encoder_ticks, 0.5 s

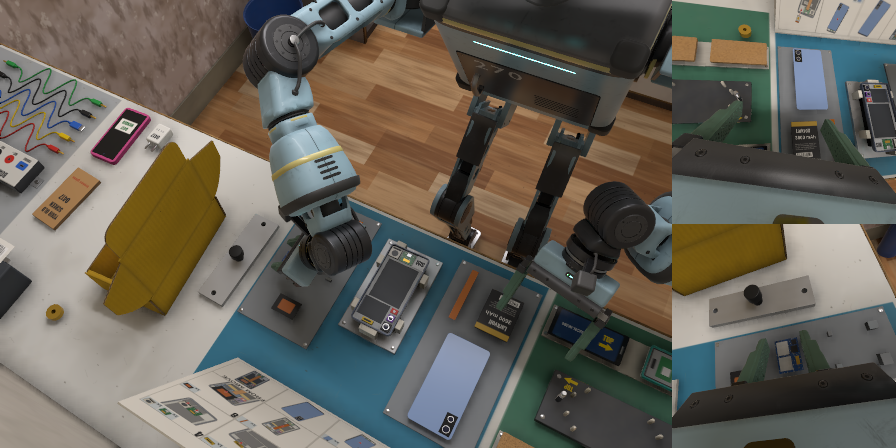R joints 133 15 -128 79 -89 95 148, 576 -249 890, 0 -65 -76, -100 0 0, 43. L joints 78 43 -42 130 -136 96 48, 523 189 960, 62 -14 -77, -22 -98 0, 110. Torso joints 389. Base. Camera 882 155 1836, -37 -33 -87, -50 86 -11
3566,2217,587,2945,1030,3127,3731,43,2934,2535,1566,3524,497,3137,2589,110,389,0,0,2048

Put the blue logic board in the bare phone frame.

3560,2226,588,2951,1026,3113,3734,43,2934,2535,1566,3524,498,3136,2589,110,389,0,0,2048
